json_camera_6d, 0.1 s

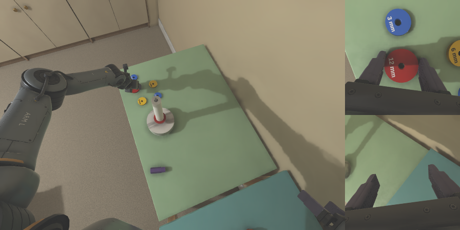R 442 264 476, -1 -27 96, 91 40 12, 94. L -236 -175 966, 4 -4 100, 99 10 -4, 63. Base. Head 19 69. Camera 855, 0 -36 -93
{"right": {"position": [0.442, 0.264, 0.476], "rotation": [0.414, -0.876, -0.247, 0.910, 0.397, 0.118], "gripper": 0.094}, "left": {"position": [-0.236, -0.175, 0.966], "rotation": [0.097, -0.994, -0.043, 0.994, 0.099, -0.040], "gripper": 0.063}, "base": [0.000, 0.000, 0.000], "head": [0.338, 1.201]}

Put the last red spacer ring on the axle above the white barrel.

{"right": {"position": [0.441, 0.265, 0.476], "rotation": [0.414, -0.876, -0.247, 0.910, 0.397, 0.118], "gripper": 0.094}, "left": {"position": [-0.236, -0.177, 0.959], "rotation": [0.098, -0.994, -0.044, 0.994, 0.100, -0.041], "gripper": 0.053}, "base": [0.000, 0.000, 0.000], "head": [0.337, 1.201]}
